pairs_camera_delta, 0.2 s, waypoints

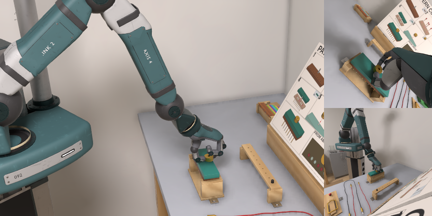R 135 152 1390, 6 89 44, 94 -20 27, 10, tips 16 30 107, 19 65 109, 6 45 69. Base. Camera 837, -6 -89 -44

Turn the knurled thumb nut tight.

position x=+1 y=+0 z=+1 rotation rx=-0.1 ry=+0.0 rz=+0.0 grip=-1 thumb thumb_x=+3 thumb_y=-2 thumb_z=-1 index index_x=-2 index_y=-1 index_z=-1 middle middle_x=+0 middle_y=+0 middle_z=-1 | base forward=+0 left=+0 turn_left=+0.0
